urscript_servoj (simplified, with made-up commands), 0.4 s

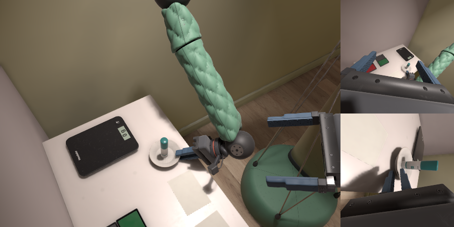R joints 73 28 -126 107 -162 100 53, 681 -185 22, 66 -54 -53, 41 -34 85, 17. L joints 80 59 -90 136 26 -38 -119, 672 74 440, 66 -64 -39, -70 -71 0, 110. Torso joints 902. Camera 951 182 858, -32 -51 -80, -85 52 0
right: servoj([1.2802, 0.4934, -2.2069, 1.8659, -2.8205, 1.7497, 0.9309])
right: rq_move(216)
left: servoj([1.4038, 1.0225, -1.5683, 2.3722, 0.4580, -0.6687, -2.0686])
left: rq_move(0)
set_torso([0.902])

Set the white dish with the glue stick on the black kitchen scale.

right: servoj([1.2816, 0.4940, -2.2073, 1.8680, -2.8217, 1.7487, 0.9297])
right: rq_move(255)
